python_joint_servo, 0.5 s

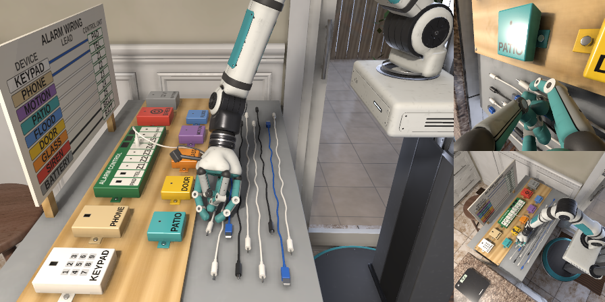R joints -17 45 113 89 33 72, 537 285 861, 13 60 -79, -70 -50 -50, 20, tips 0 32 89, 14 -4 147, -1 -7 126, -9 12 147, 17 5 105. Torso joints 734. Base. Camera 472 915 1377, 4 -87 -49, -100 -4 -1
arm.servo_j([-0.289, 0.789, 1.976, 1.546, 0.575, 1.259])
arm.gripper.move(0.020)
arm.move_thumb(0.000, 0.032, 0.089)
arm.move_index(0.014, -0.004, 0.147)
arm.move_middle(-0.001, -0.007, 0.126)
arm.move_ring(-0.009, 0.012, 0.147)
arm.move_little(0.017, 0.005, 0.105)
torso.move(0.734)
base.move(0.000, 0.000, 0.000)

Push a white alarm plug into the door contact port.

arm.servo_j([-0.293, 0.806, 1.970, 1.564, 0.574, 1.240])
arm.gripper.move(0.023)
arm.move_thumb(0.000, 0.028, 0.100)
arm.move_middle(-0.010, -0.013, 0.112)
arm.move_little(0.020, 0.007, 0.094)
